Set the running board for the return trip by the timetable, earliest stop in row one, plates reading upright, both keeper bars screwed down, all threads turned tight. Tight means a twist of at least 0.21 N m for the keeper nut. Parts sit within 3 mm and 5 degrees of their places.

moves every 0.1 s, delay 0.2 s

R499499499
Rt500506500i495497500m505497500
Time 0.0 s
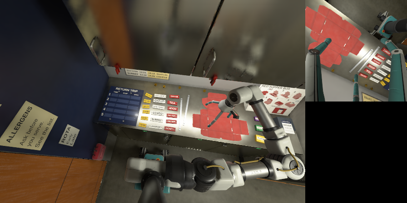C563 R608713330500600500400500510175t500404700i583548700m417548700e643658251

Rt500512500i490494500m510494500
Rt500511500i490494500m510494500
Rt500511500i491495500m509495500
Rt500511500i490495500m510495500
Rt500511500i491495500m509495500
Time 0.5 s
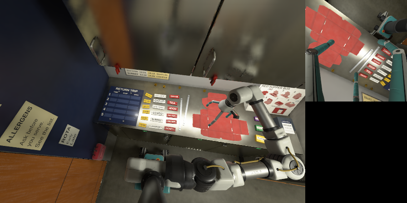C563 R608713330500600500400500510150t500419700i571541700m429541700e643658251

Rt500511500i491495500m509495500
R498498499t500511500i491494500m509494500
Rt500511500i491494500m509494500
Rt500511500i490494500m510494500
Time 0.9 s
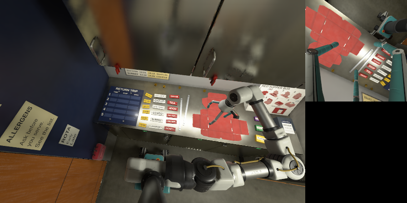C563 R608713330500600500400500510124t500432700i560535700m440535700e643658251

R497498499t500511500i490495500m510495500
R497497498t500511500i490495500m510495500
R497497498t500512500i490494500m510494500
Rt500512500i490494500m510494500
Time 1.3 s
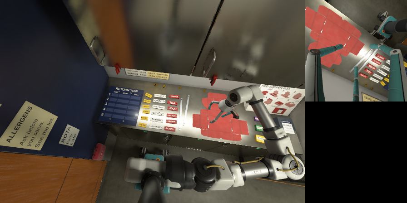C563 R607713330500600500400500510091t500449700i545526700m455526700e643658251

Rt500511500i490494500m510494500
Rt500505500i495497500m505497500
Rt500503500i495497500m505497500
Rt500505499i495497499m505497499
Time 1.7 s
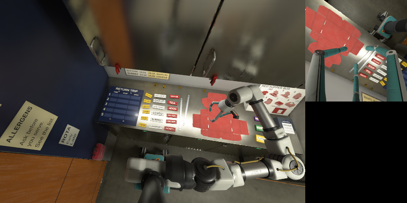C563 R607712330500600500400500510063t500463700i534519700m466519700e643658251

R496499500t500502500i497498500m503499500
R491501502501498500500
R481503505501493501500
R468506509501488503500e499503513
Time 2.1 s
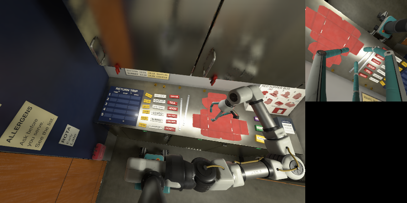C563 R606713330500600500400500509056t500466700i530517700m470518700e643659252

R455508512502483504500e497502521
R444509514503479504500e495500528
R434509513503475503500e494497534
R428509510503472503500e491494539
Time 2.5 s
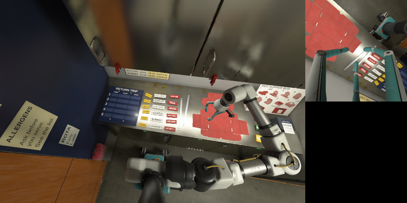C563 R596715334497600502400497495056t500465700i530517700m470518700e641660259

R425508505503469502500e490489540
R426507499502468501500
R430506493502468500500
R498499500500500500500
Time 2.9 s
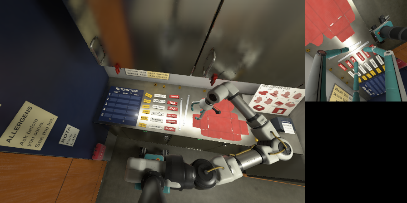C563 R573718337493600503407495464056t500466700i530517700m470518700e638658272

hold
hold
hold
hold
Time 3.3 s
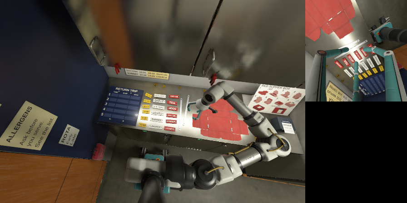C563 R573718337493600503407495464056t500466700i530517700m470518700e637658273

R496502490500499499500
R494506479500497498500
R491511465499495498500
R490514454499493497500
R489516449499492497500
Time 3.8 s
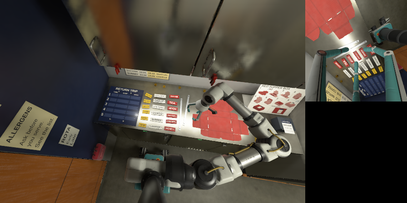C563 R572720331495600503408496461056t500466700i530517700m470518700e639658269

R488517448499491497500
R481518451498490497500
R470517457498487497500
R451512479498484498500e487508543
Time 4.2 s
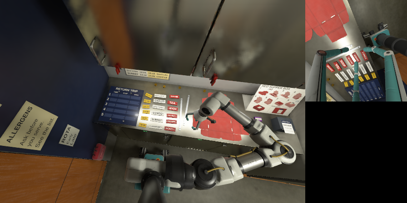C563 R569726317498600502412499453056t500466700i530517700m470518700e641659262

R435506503499481499500
R425502521499480499500
R421500528500480499500
R422499528500481500500e442510583
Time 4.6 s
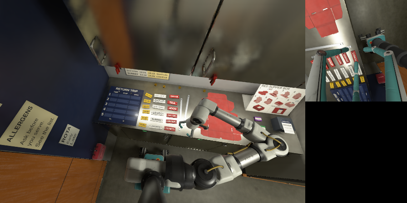C563 R553730311500600500422500437056t500466700i530517700m470518700e632663285

R426499525500482500500e442505570
R440499520500485501500
R456499515500489501500
R475499508501493501500
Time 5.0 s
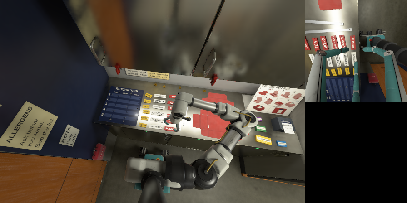C563 R527730321501600499439500420056t500466700i530517700m470518700e613666311

hold
hold
hold
hold
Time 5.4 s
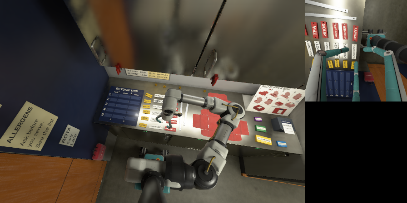C563 R521730323500600500444500417056t500466700i530517700m470518700e608666316

R498499499
hold
hold
hold
R499500499
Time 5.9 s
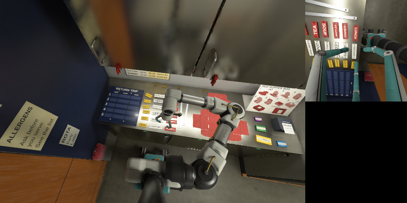C563 R521730323500600500444500417056t500466700i530517700m470518700e608666316

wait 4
R498498499e503501498
Re502502499
hold
Re502504499
Re502505499
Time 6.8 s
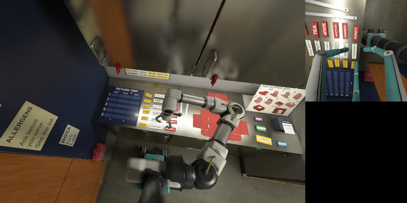C563 R520729323500600500444500417056t500466700i530517700m470518700e608665316

hold
Re503508499
Re502509499
Re502511500
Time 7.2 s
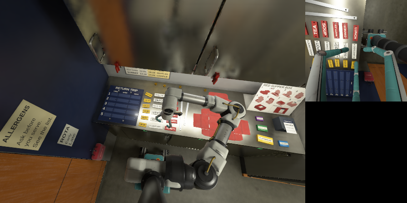C563 R520725323500600500444500417056t500466700i530517700m470518700e607663316

Re502510500
Re502511500
R499498499e502511500
Re501511501
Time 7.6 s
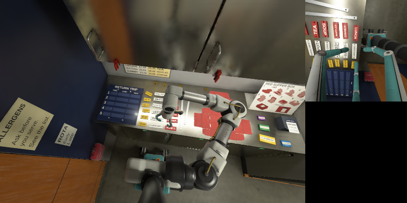C563 R521718322500600500444500417056t500466700i530517700m470518700e607659316

Re501513501
Re500512502
Re500513502
Re501514502
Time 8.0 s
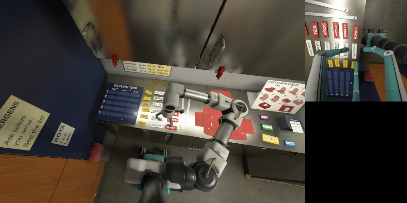C563 R520710321500600500444500417056t500466700i530517700m470518700e606656316

Re500515503
Re500515503
Re499515504
Re499515504
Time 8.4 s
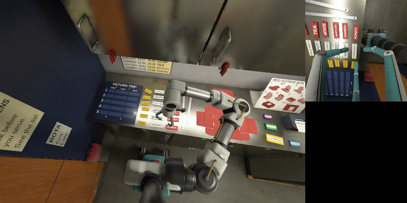C563 R520702319500600500444500417056t500466700i530517700m470518700e605651316

Re499515504
Re499513504
Re500514504
Re499514505
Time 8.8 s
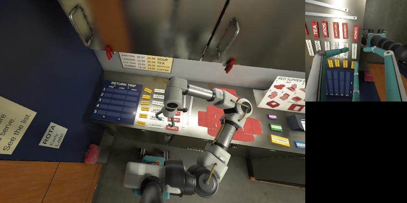C563 R520692315500600500444500417056t500466700i530517700m470518700e604646314

Re498515506
Re498514506
Re498515507
Re498515507
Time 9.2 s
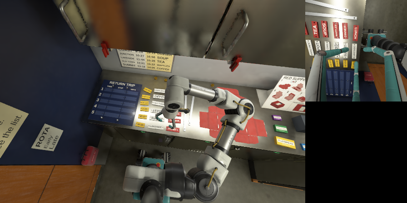C563 R519683309500600500444500417056t500466700i530517700m470518700e602642310

Re497515508
Re497515508
Re497514508
Re497514508
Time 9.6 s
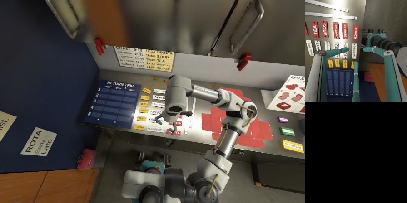C563 R518672300500600500444500417056t500466700i530517700m470518700e599635304

Re497514508
Re498512507
Re499510506
hold
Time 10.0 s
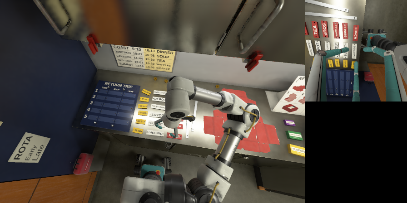C563 R518665293500600500444500417056t500466700i530517700m470518700e596631300

R499500499e501507503
Re502506502
Re502506502
hold
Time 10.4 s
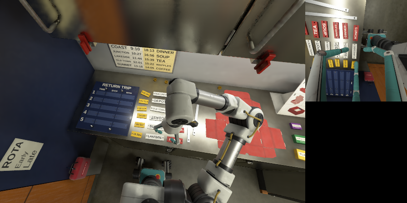C563 R517658285500600500444500417056t500466700i530517700m470518700e595626294

Re503503500
hold
hold
hold
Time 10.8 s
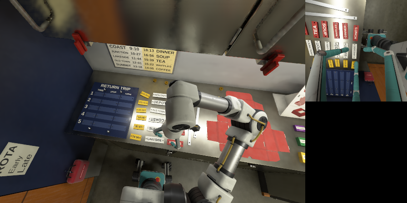C563 R517654280500600500444500417056t500466700i530517700m470518700e594622289

hold
hold
hold
R497508504500498500500e506502497
